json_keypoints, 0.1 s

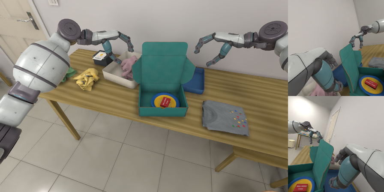R 795 -354 1079, 13 51 -85, 70 56 44, 64, tips 21 16 153, 30 100 155, 6 100 154. L 841 40 1082, 1 -52 -85, -55 71 -44, 63, tips 21 -16 153, 30 -100 155, 6 -100 155. Base. Head -5 46. Camera 201 -7 1435, 70 -6 -72, -8 -100 0
{"right": {"points": [779.4, -415.1, 1181.6, 765.6, -377.7, 1060.9, 824.2, -330.4, 1098.0], "thumb": [21.3, 15.7, 153.5], "index": [29.7, 100.0, 154.6], "middle": [5.7, 100.2, 154.4]}, "left": {"points": [839.8, 102.4, 1183.9, 818.0, 69.2, 1063.3, 863.7, 9.9, 1100.2], "thumb": [21.3, -16.3, 153.5], "index": [30.0, -99.9, 154.9], "middle": [6.3, -100.4, 154.7]}, "base": [0.0, 0.0, 0.000], "head": [-0.082, 0.798]}

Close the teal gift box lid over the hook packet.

{"right": {"points": [790.6, -421.8, 1168.6, 773.1, -369.2, 1054.1, 837.7, -331.1, 1092.8], "thumb": [21.4, 15.9, 153.5], "index": [29.7, 100.2, 154.6], "middle": [5.7, 100.4, 154.4]}, "left": {"points": [852.1, 106.9, 1169.7, 823.1, 59.1, 1055.6, 876.6, 7.6, 1094.3], "thumb": [21.1, -16.0, 153.5], "index": [30.0, -100.1, 154.9], "middle": [6.3, -100.6, 154.7]}, "base": [0.0, 0.1, 0.000], "head": [-0.079, 0.799]}
